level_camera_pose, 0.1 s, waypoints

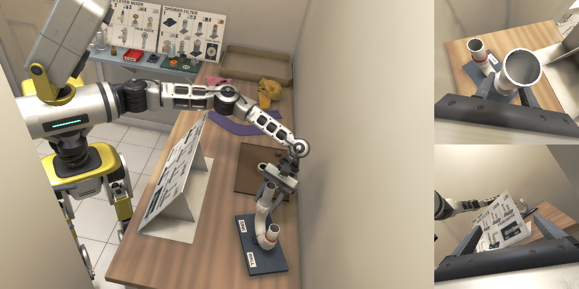R -372 787 550, 97 -26 3, 14 41 -90, 110. L 228 763 586, -43 77 -47, -74 0 67, 50. Base. Camera 923, 6 67 74, 100 -10 0
R407697388597474503514541410110 L557691397457577453426500567050 B500500500

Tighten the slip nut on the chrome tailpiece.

R407697387597474503514541410110 L557691396457577453427500568040
